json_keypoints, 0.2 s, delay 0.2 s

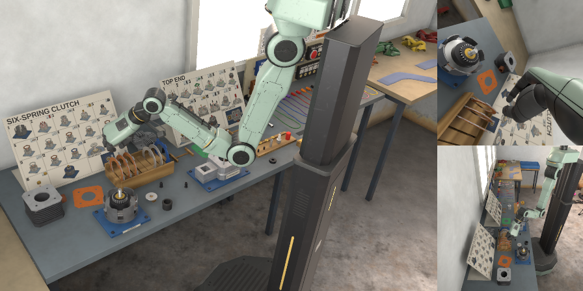R 549 240 201, 43 -31 -85, 42 90 -12, 2, tips 19 41 149, 21 71 150, 8 52 90, -13 48 79. Base. Camera -424 1202 1178, 41 -71 -58, -84 -54 8
{"arm": {"points": [498.2, 277.1, 303.6, 544.6, 230.2, 202.7, 553.9, 250.3, 200.1], "thumb": [19.4, 40.5, 148.5], "index": [21.4, 71.4, 149.8], "middle": [7.7, 52.3, 89.9], "ring": [-13.2, 48.3, 79.4]}, "base": [0.0, 0.0, 0.000]}

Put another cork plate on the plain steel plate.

{"arm": {"points": [504.3, 268.1, 255.3, 550.6, 223.7, 153.3, 560.3, 243.3, 151.6], "thumb": [19.7, 41.0, 148.5], "index": [21.4, 71.3, 150.8], "middle": [7.7, 52.2, 89.9], "ring": [-13.2, 48.3, 79.5]}, "base": [0.1, 0.0, 0.000]}
